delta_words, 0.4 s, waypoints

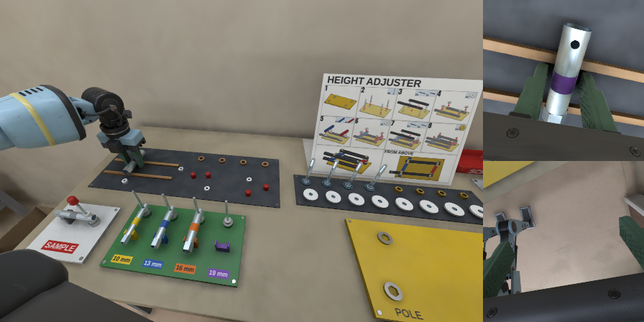R 533 149 -63, 0 100 0, 95 0 -32, 110. L -354 425 453, 0 100 0, 99 0 -13, 33. Base. Head 18 43. Camera 1247, 0 68 74, 100 0 0

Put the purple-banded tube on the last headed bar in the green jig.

R right 0 L right 0 close 33 B500500500 E499500
